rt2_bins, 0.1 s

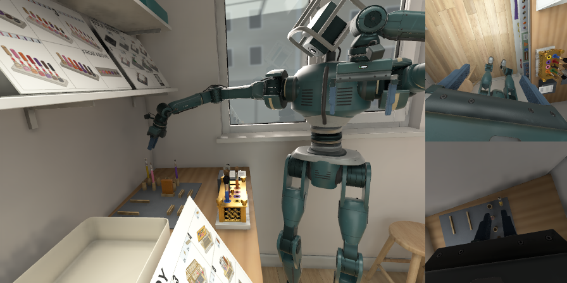R 346 -772 232, 16 -44 -89, -94 -34 0, 23. L 402 112 432, 0 0 -100, 0 -100 0, 110. Base. Camera 1093 108 517, -81 -54 -24, -54 84 -6

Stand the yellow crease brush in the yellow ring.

0 128 116 116 129 127 131 201 128 128 128 128 128 128 0 128 128 128
